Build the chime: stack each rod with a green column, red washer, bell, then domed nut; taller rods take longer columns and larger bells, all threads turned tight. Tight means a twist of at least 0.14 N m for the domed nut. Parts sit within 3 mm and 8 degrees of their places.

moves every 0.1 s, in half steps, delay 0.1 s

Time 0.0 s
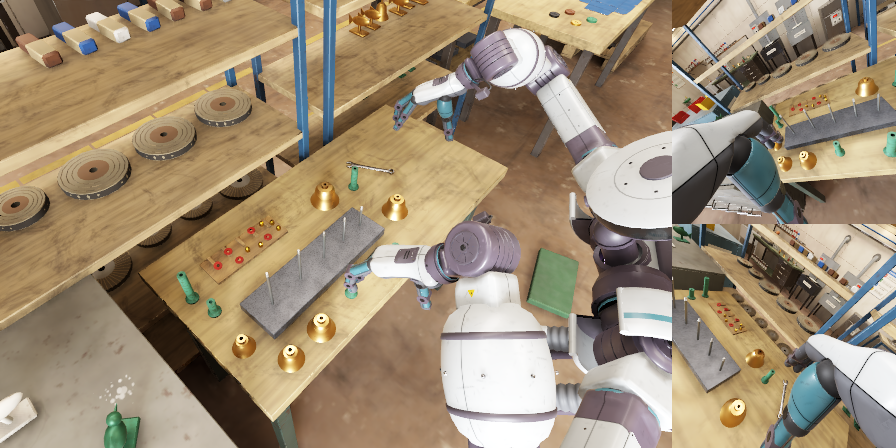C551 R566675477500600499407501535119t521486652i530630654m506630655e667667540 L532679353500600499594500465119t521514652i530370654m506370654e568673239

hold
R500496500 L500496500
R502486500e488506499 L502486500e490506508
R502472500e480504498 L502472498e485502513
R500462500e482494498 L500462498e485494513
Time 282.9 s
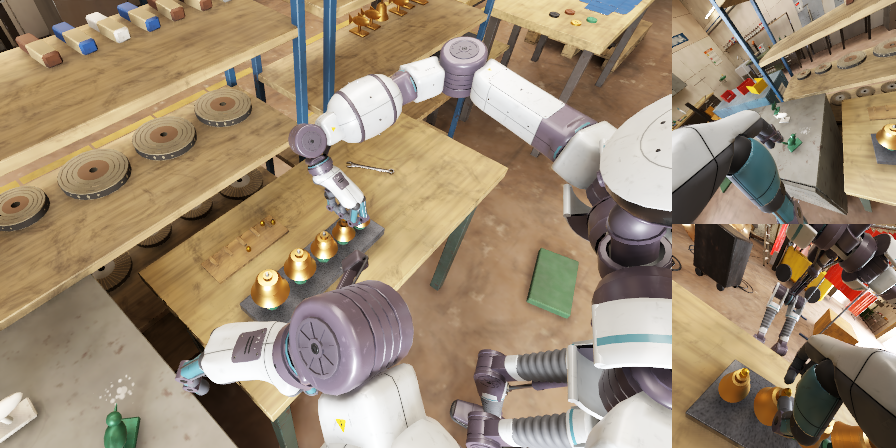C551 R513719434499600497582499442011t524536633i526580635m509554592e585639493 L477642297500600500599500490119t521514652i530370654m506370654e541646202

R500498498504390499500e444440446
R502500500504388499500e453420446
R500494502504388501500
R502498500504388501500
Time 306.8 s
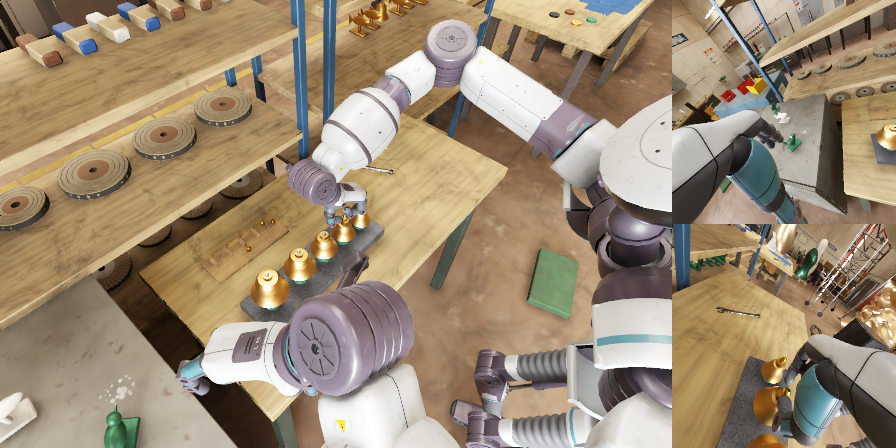C551 R514719434501600498579500561011t524536633i526581635m509554592e571623479 L477642297500600500599500490119t521514652i530370654m506370654e541646202

R502500500502410500500e520472511
R502498500502420502500
R502498500502436502500
R500498500500462502500
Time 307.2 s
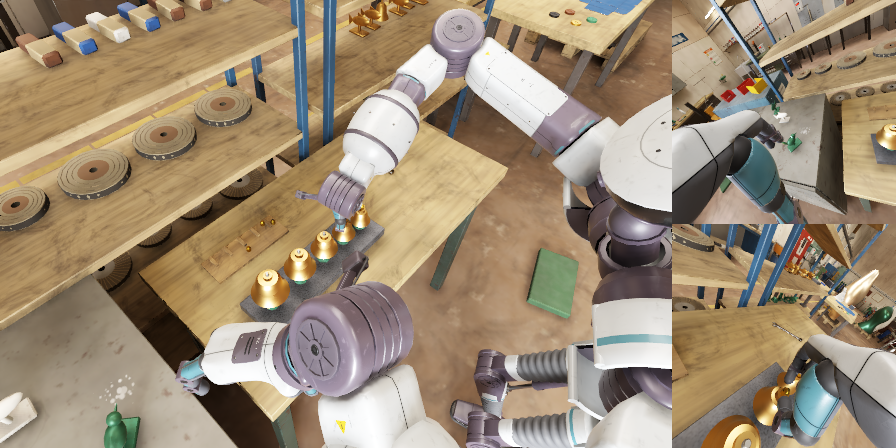C551 R514719434501600500528500596011t524536633i526581635m509554593e575617481 L477642297500600500599500490119t521514652i530370654m506370654e541646202

hold
R498502500500498500500
hold
R500500500t500501500i500498500
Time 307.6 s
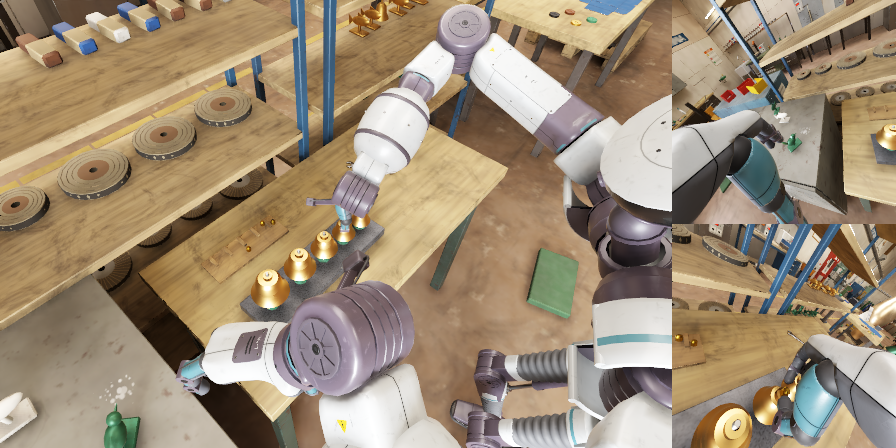C551 R514719434501600500511500599011t524536633i526581635m509554593e577616483 L478642297500600500599500490119t521514652i530370654m506370654e541646202

Rt501504500i501495500
R502500502500502500500
R500500502500504500500i500495500
Rt500502500i500495500
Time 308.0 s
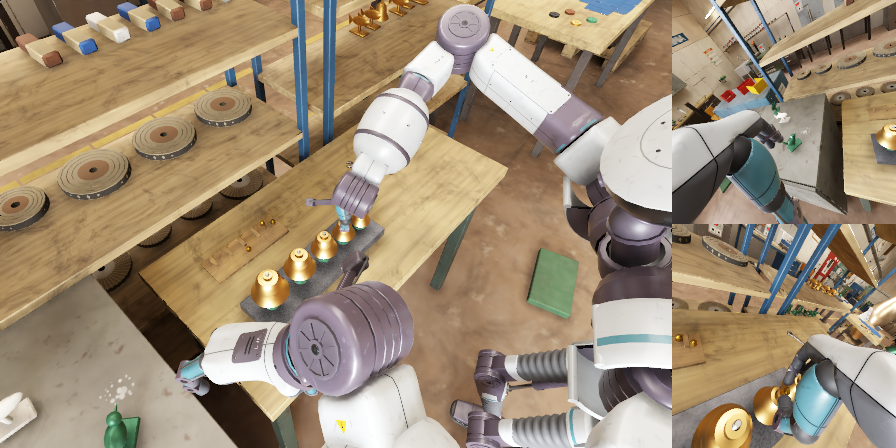C551 R514719434501600500512500599007t524539633i527577635m509554593e577616483 L478642297500600500599500490119t521514652i530370654m506370654e541646202

R500502500500504500500t500502500i501495500
R500502500500506500500t500503500i501495500
R500500500500514500500t500504500i501495500
R500500500500524500500t500504500i500501500
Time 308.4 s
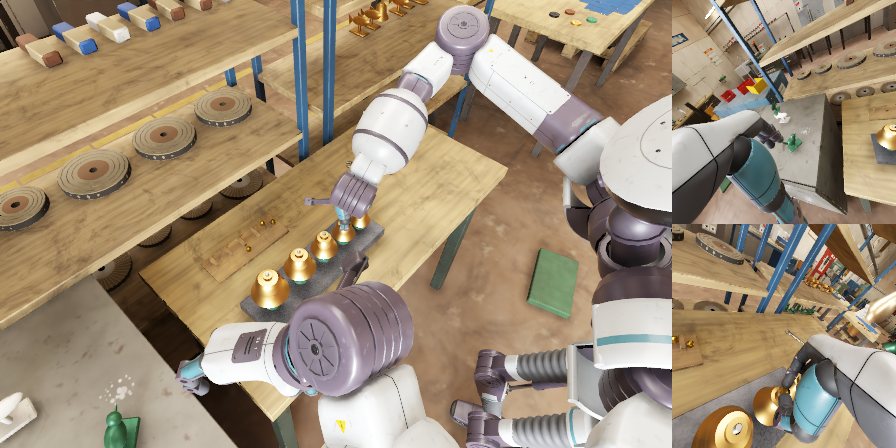C551 R514719434501600500515500599001t524541633i527571635m509554593e577617482 L477642297500600500599500490119t521514652i530370654m506370654e541646202

R500502500500540500500t500503498i500496497m500500499e484506488
R500502500500558500500t502511494i502489493m500500497
R500502500500578500500t503518490i504482489m500499496
R500502498500590498500t503519490i504481488m500500496e479530491
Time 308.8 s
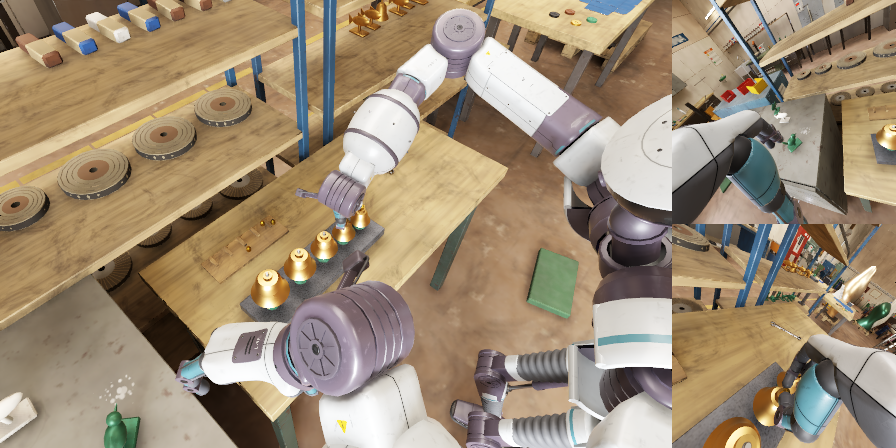C551 R514719434500600500542500591000t524543633i527571635m509554592e574618480 L478642297500600500599500490119t521514652i530370654m506370654e542645202

R500502498500584498500t502520490i504480488m500500496
R500502500500566498500m500500496
R500502500500538500500m500500496
Rm500500496
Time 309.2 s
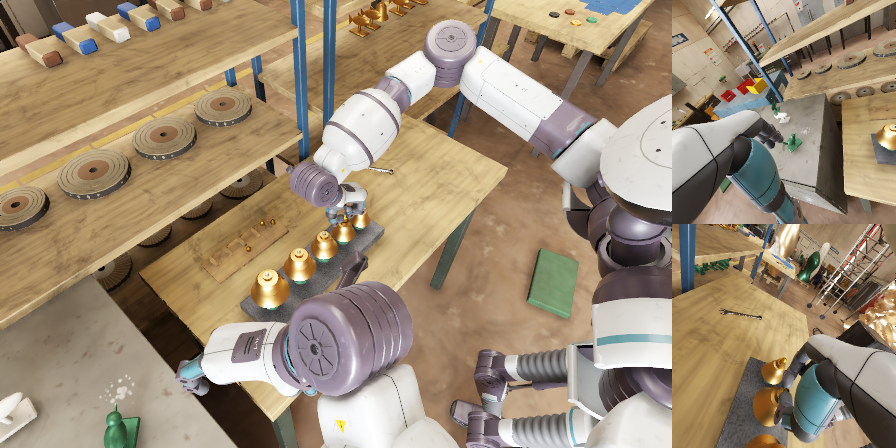C551 R514719434500600500585500553000t524543633i528570636m509554586e571624479 L477642297500600500599500490119t521514652i530370654m506370654e541646202

R500504502498502500500
Rm500500496
hold
hold
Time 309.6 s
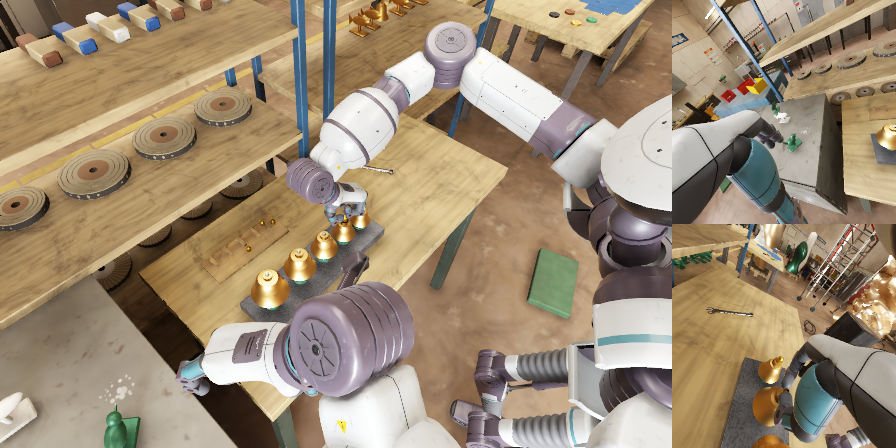C551 R514719433500600499588500547000t524543633i528570636m509554582e571625480 L478642297500600500599500490119t521514652i530370654m506370654e541646202

R500502500500520500500t503520489m500501498e500500500
R500502500500540500500
R500502500500550500500
R500502500500546500500
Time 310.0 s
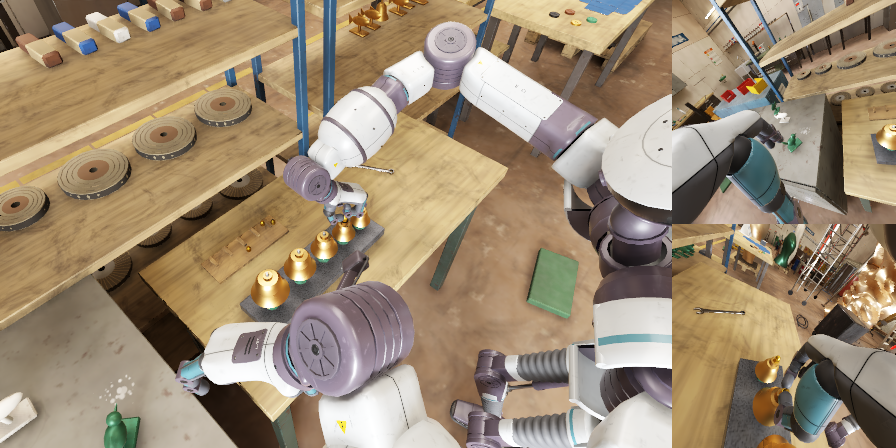C551 R514719433500600500594500534000t525543633i528570636m509555579e571625480 L477642297500600500599500490119t521514652i530370654m506370654e542645202

R500502502500530500500
hold
hold
hold
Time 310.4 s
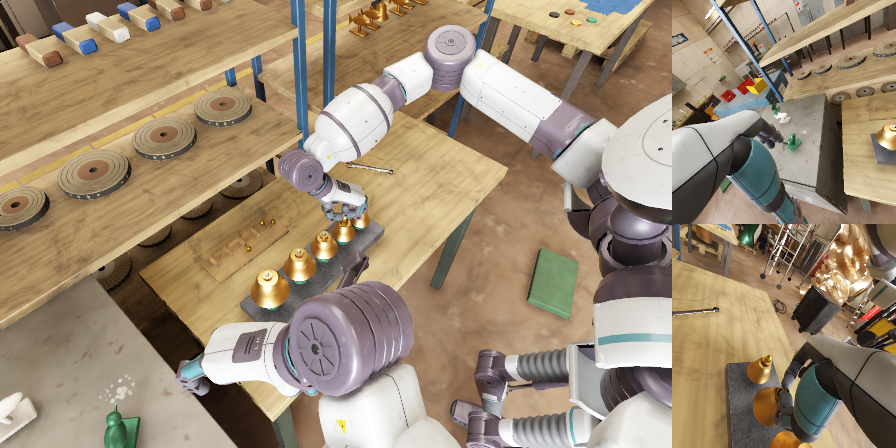C551 R514719433501600500599500513000t524543633i528570636m509555579e572627481 L477642297500600500599500490119t521514652i530370654m506370654e542645202

hold
R500502500500518500500
R500502500500532500500e508500508
R500502500498526500500
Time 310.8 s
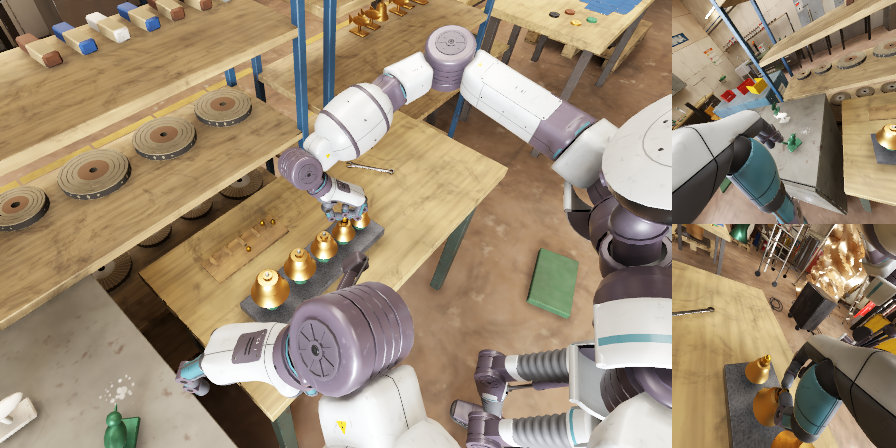C551 R513719433501600500600499505000t524543633i528570636m509555579e573627481 L477642297500600500599500490119t521514652i530370654m506370654e542645202

hold
hold
hold
hold
R500502500500518500500
